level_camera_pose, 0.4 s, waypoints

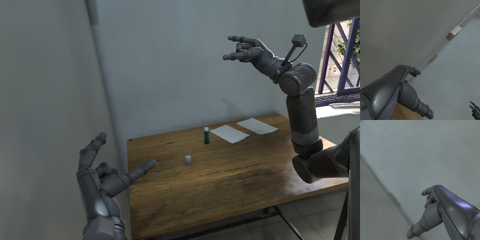R 148 82 729, -95 -14 26, 30 -39 87, 70, tips 15 -11 123, 15 104 124, 6 44 74, -10 40 66, -21 39 60. L -124 221 371, 42 -16 89, 87 33 -35, 96, tips 15 11 123, 24 -102 125, 6 -105 125, -10 -40 66, -21 -39 61. Camera 543, -3 40 92, 100 8 0
R537521432405486526530461587070t500500500i500500500m500500500r500500500l500500500 L469555343542484589587533465096t500500500i500500500m500500500r500500500l500500500

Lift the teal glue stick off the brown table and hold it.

R532527445403505522517452586043t500519495i499478489l499500501 L475566355542481589590522462061t500478501i500521500m500521500r500500499l501500499
